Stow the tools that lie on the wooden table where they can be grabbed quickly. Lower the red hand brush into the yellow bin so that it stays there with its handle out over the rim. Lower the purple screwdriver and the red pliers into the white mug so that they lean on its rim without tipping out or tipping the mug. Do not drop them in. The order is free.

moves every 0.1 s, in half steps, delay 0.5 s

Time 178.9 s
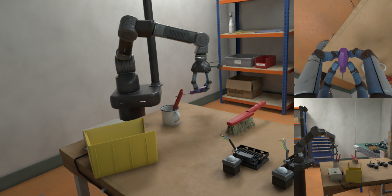C515 R559588601497599486414491450031t500477645i526501645m502524645r476498646e470502615

R427474427474552476500
R426482426470552481500
R425486424466550483500
R425488424466548483500
R422484420464546479500i485492493m493483492r516507492
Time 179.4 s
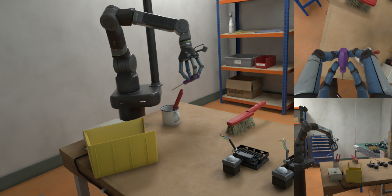C515 R546572587515594469402511486031t500477645i526500645m502524645r476498646e450490631

R419478418463546478500
R419470418465540477500
R427466425471532475500
R442476441480524477500
R464498463485516483500
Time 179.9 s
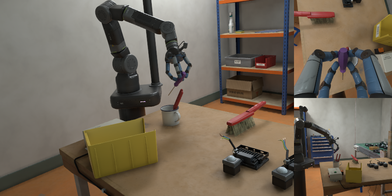C515 R529567569511581442406528521031t500477645i526500645m502524646r476498646e449482650

R483512482492508491500
R494512494
hold
Rt501510496i485491494m492483492r516508493
R500500500
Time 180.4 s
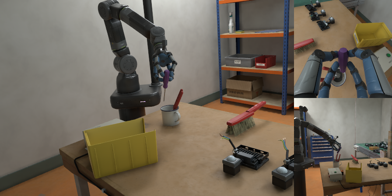C515 R513561552506564423422551536031t500477645i526500645m502524646r477498645e451480657

hold
hold
Re490502492
Re478506483
Re470508476
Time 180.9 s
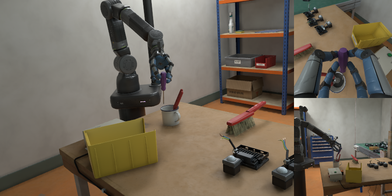C515 R511563550506562422424554536031t500477646i526499645m502524646r477498646e453480658

R501514502t501511496m491483492e487506482
R501536506502502499500
R500558512506502499500
R500570516508502498500t501511495m490483492
R499574517510500497500
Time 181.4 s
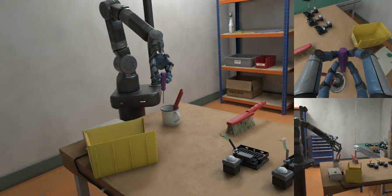C515 R511563550506562422424554536031t500476646i526499645m502524645r477498646e451480657

R501576518508500498500
R499566514
R500552512503500501500
R499536510
R500526507
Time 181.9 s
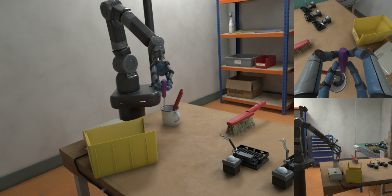C515 R511573552506564424425553539031t500476646i526499646m502524646r476498646e453481653

R500518504
hold
Rt501510495m490483491
Rt501510495
Rt501511495
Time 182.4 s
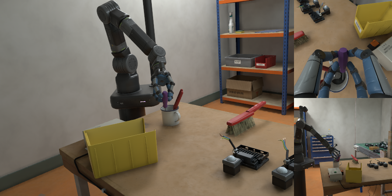C515 R511587555506567426425552541031t500476646i526499646m502524646r476498646e450485641

Rt501510496i487496495m494484493r515504494
Rt501504498i494497498m497493497r507503498
R501500497t500499500i500499500m500501500r500501500
Rt500499500i501499500r499501500
Rt500498500i502499500m499502500r498501500
R500492507t500498500i502499500m499502500r498501500
R499480514500502500500t500496500i503499500m499504500r496501500
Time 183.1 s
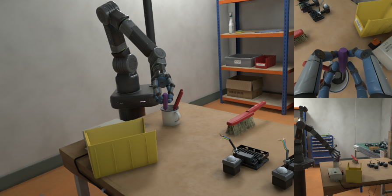C515 R511588556506567426425552541031t500476646i526500646m502524645r476497646e450486640

R498464524t500489500i511500500m499510500r489501500
R497456530t500484500i515500500m499515501r484501500e548466604
R501458530502500499500t500482500i519501500m499519501r481501500e532474588
R505464525504502495500t500482500i519501500m499520500r480501500e488492542
R508464518505504492500t500485500i516500500m499518500r483501500e446504499
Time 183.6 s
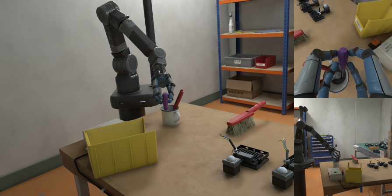C515 R511587556506567426425552541037t500473646i529500646m502526646r474498646e450486640

R512460516505504492500i510500500r488501500
R512460516505504492500
R517462513507506491500
R539464500511508487500
R564466486516510484500e543494493
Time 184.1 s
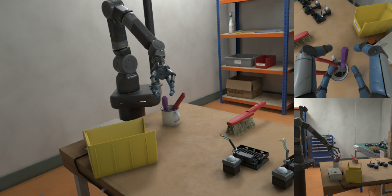C515 R512577562506568427427553543087t500448646i553500646m500550646r449499646e452480656

R579466476518512480500e566490493
R574472475518512480500
R565482476517512481500e520512448
R557492475516510484500e498526422
R556494476516510484500e494532415
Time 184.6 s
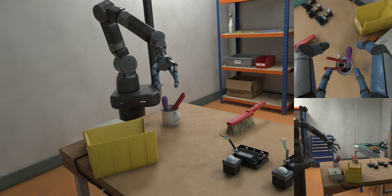C515 R519569564509572432434556551097t500443646i557500646m500557646r443500646e446482652

R559494474518512483500
R580494466523518477500
R603496458528522472500
R622502451531528470500
R630508448529532471500
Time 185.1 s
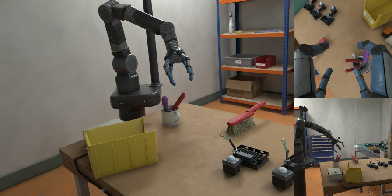C515 R534565558514580441448556564097t500443646i557500646m500557646r443500646e452485641

R634522448526536473500
R633536449521536476500
R621560454517534478500
R608580459516532479500
R586592465515528482500
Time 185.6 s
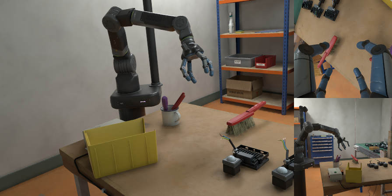C515 R558565549521587456473548583097t500443646i557500646m500557646r443500646e463499618

R569592471512524486500
R544576476510516489500
R526558485507510491500
R508532490
R502514496501502497500
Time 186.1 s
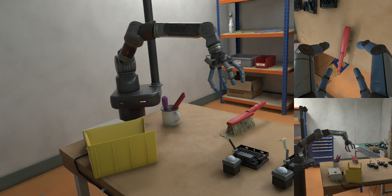C515 R585580540525590465503536593097t500443646i557500646m500557646r443500646e489520606

hold
hold
R500500500
Rt500502500i498500500m500498500r502500500
R502514499t500506500i495500500m500495500r505500500
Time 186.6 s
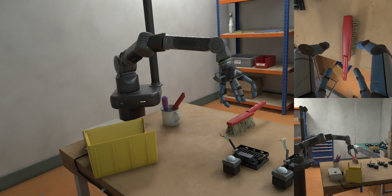C515 R591592537527591468513530595097t500443646i557500646m500557646r443500646e495530604

R504534495
R507558491t500505500i495500500m500495500r505500500
R507568489t500505500i495500500m500495500r505500500
R507566489501502502500t500505500i495500500m500495500r505500500
R507552491t500505500i495500500m500495500r505500500
R506538494t500505500i495500500m500495500r505500500
R504530495t500505500i495500500m500495500r505500500
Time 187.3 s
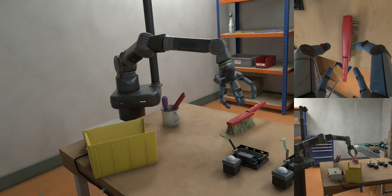C515 R591596536527591468513530595088t500448646i553500646m500553646r447500646e496533604

R502520496t500505500i495500500m500495500r505500500
Rt500505500i495500500m500495500r505500500
R500502500t500505500i495500500m500495500r505500500
Rt500505500i495500500m500495500r505500500
Rt500505500i495500500m500495500r505500500
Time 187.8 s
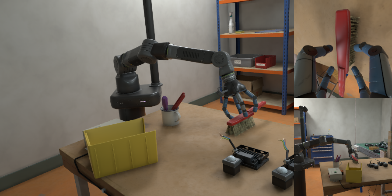C515 R593608534526591468514530595075t500456646i547500646m500546647r454500646e500540603

Rt500505500i495500500m500495500r505500500
Rt500505500i495500500m500495500r505500500
Rt500505500i495500500m500495500r505500500
Rt500505500i495500500m500495500r505500500
Rt500499500i495500500m500495500r505500500
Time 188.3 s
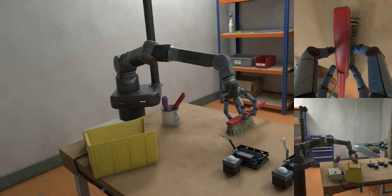C515 R593610534526591468514530595060t500463646i540500646m500539647r460500646e500540603

Rt500499500i501500500m500501500r505500500
Ri501500500m500501500r505500500
Rt500509497i489500496m500489496r510500496
Rt500518493i476500490m500475490r522500490
Rt500525489i465500483m499465483r531500483
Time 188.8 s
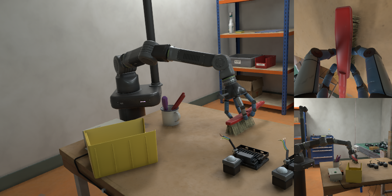C515 R593610534526591468514530595049t500469647i534500647m500534647r467500646e500540603

Rt500521490i470498485m498470485r529502484
Rt500516492i472497486r523505488
Ri474495487r517508492
Rt500511494i478492489m496478488r515510493
Rr515511493
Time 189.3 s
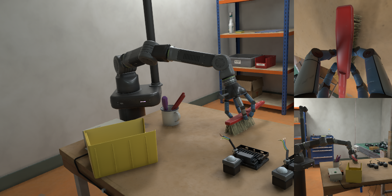C515 R593610534526591468514530595037t500474645i528502645m502527645r475498644e500540603

Ri478491489r515512493
hold
R500496500i478490488m496477487r515513492
Ri478489488r515514493
Rm495477487r514515493
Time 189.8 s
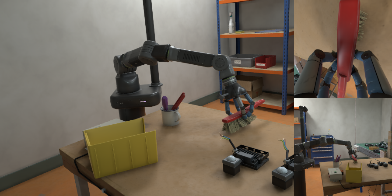C515 R593610534526591468514530595025t500480642i522504643m502522643r483494641e500540603

hold
Rt500512494i477488487r514516492
hold
R500494500i477487487m494477487r514518492
R498480501
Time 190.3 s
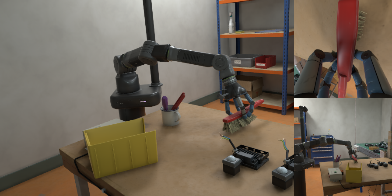C515 R593610534526591468514530595025t500480643i522504643m503522643r483495641e500540603

R494462501498498501500i477486487r514519493
R484446500497494502500
R464436494495486508500i477485486m493476486r514520492
R434432479490472515500
R410436465485458523500
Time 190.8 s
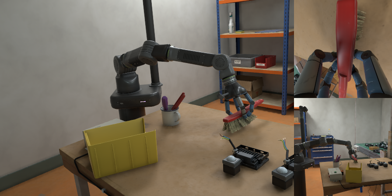C515 R593609534526591468514530595026t500480643i522503643m503522643r483495641e500540603

R394448458483450526500i477484486m492476486
R394458458481446527500
R397466459480444526500
R402470460480444526500i477483485m491477486
R405472461480444526500
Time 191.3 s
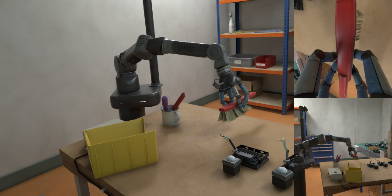C515 R582595530525591466496536593026t500480643i522503643m503522643r483495641e490530602

R409476464480446526500
R410476463482446525500t501513493i477482485m490477486r513520492
R414480465483446526500
R416480464482446529500
R419480465482446532500
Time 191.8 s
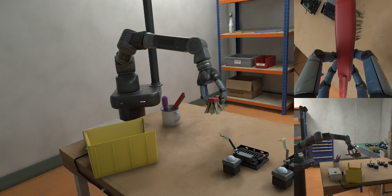C515 R559587521522590462450544575026t500480643i522503643m503522643r483495641e473523600

R419478465483448534500t501513493m489476486
R420478466485448534500
R421480468486450536500
R422480467487450538500
R422480467489452539500
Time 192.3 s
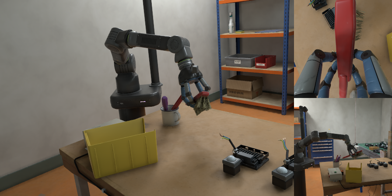C515 R539583512520588458416538539026t500480643i522502643m503522643r483495641e459520600

R425480468491452540500t501513492m488476485
R423480469492454542500
R425480468494454545500
R422480467494454545500
R422480467497456546500
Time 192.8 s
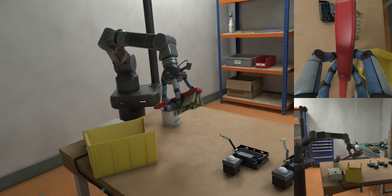C515 R520578504512588454401513498026t500480643i522502643m503522643r483495641e452520601

R420480466499456545500
R419480465502456546500t501513493m487476485
R415480462503456547500
R409480461504456546500
R403478458505454544500
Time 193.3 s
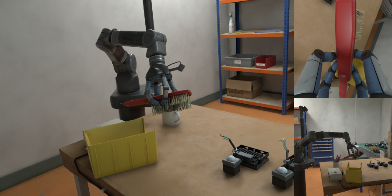C515 R502574497499588452410478463026t500480643i522502643m503521643r483495641e449520601

R400480457506456541500
R403482458506460538500
R417492466505468532500t501514493m486476485
R442506476503476521500t501514493
R467512487501486513500t501514492
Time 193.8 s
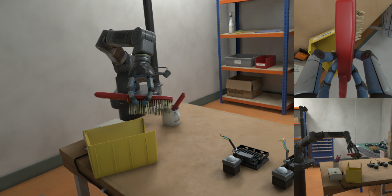C515 R484570489485586451438454437026t500480643i522502643m503521643r483495641e450522600

R487512494501492506500t501514492
Rt501514492m485476484
Rt501514492
Rt501514492
R501498502t501514492
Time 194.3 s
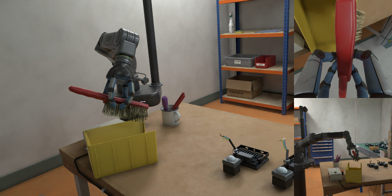C515 R465569481478583449471445422026t500480643i522502643m502521643r483495641e448526598

Rt501514492
Rt501514492
R497506499t501514492
R491522496t501514492m485476484
R483546494t501514492
R475570494501502502500t501514492
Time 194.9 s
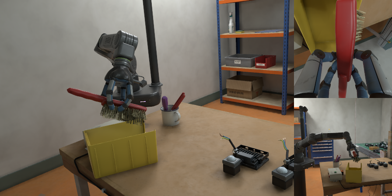C515 R464569481478583449472444422026t500480643i522502643m502521643r483495641e447526598

R475584494t501514492
R478588494t501514492i477482486m484476484
R485582495t501514492
R489576497502500499500t501514492
R493568500t502514492
R496556500t502514492
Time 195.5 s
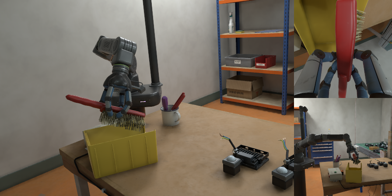C515 R462576480477583449472444422026t500480643i522502643m502521643r483495641e445528598

R497540499t502514492
R499528498t502514492
R500520500t502514492m484475483
Rt502514492
Rt502514492
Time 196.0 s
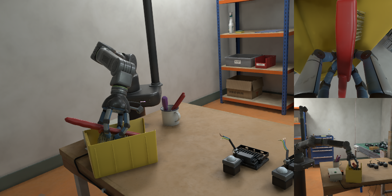C515 R458597479476584450472445421026t500480643i522502643m502521643r483495641e442536595

Rt502514492
R500498500500502500500t502515492
Rt502515492
Rt502515491
R498500501500500500500t501509495i485490492m492483490r509512496
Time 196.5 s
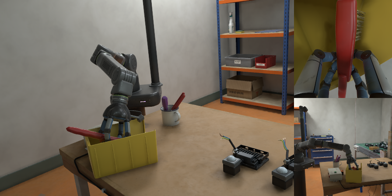C515 R458603478476583450472445421026t500480643i522502643m502521643r483495641e442538595

R500500500t500502499i497498499m498497499r502502500
R500498500t500499500i501500500m500501500r499500500
Rt500499500i501500500m499502500r498501500
Rt500499500i501498500m498502500r498502500
Rt500499499i501498499m498502500r498502500
Rt500492501i508497501m497509502r489504503
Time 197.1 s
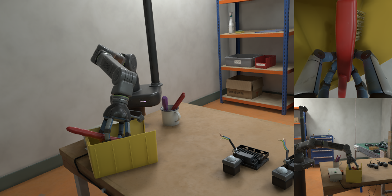C515 R458602478476583450471445421026t500480643i522503643m502521643r483495641e442538595

Rt500482502i518496502m496519503r478504504
Rt500473502i527495502m495528502r468505503
Rt500473501i525497502m498525501r471505502
Rt500478499i515499501m500516500r483504501
Rt500493500m501507500
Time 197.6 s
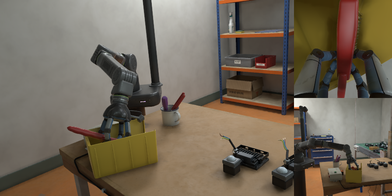C515 R458602478476583450472445421033t500475644i526504644m504524643r479493642e442538595

Rt500501500r499500500
Rt500505501
R500496500
R502482503
R503468505
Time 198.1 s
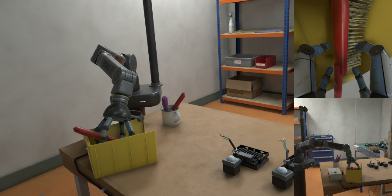C515 R458602478476583450472445422094t500443646i554499647m499553646r446500646e442538595

R503456510
R504446511
R506424515
R509404515
R508386518
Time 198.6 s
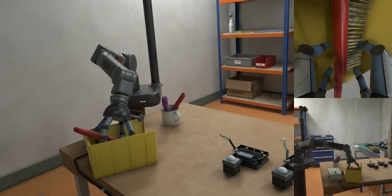C515 R458600479476583450472445422094t500445647i555500647m500555646r445500646e442536595

R508380518
R508384518
R507402516
R506426510
R504452507
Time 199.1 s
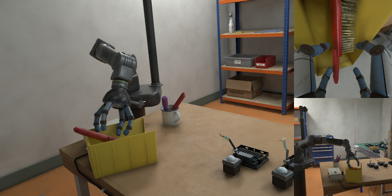C515 R459584482476583450472445422094t500445647i555500647m500555646r445499646e442527599

R502476503
hold
hold
hold
hold
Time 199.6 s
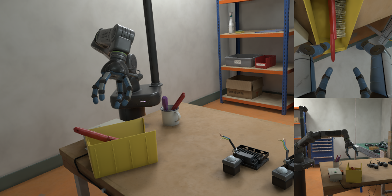C515 R461561485476583450472445421094t500445647i555500647m500555646r445499646e445520602

hold
R499502498
hold
hold
hold
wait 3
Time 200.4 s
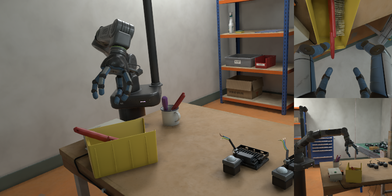C515 R461559485476583450472445421094t500445647i555500647m500555646r445499646e445520602

hold
hold
hold
hold
hold
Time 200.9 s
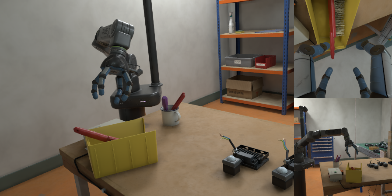C515 R461559485476583450472445421094t500445647i555500647m500555646r445499646e445520602

hold
hold
hold
hold
hold
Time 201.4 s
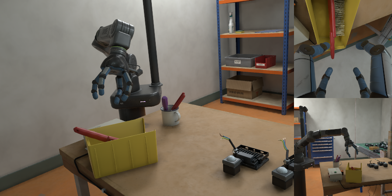C515 R461559485476583450472445421094t500445647i555500647m500555646r445499646e445520602

done
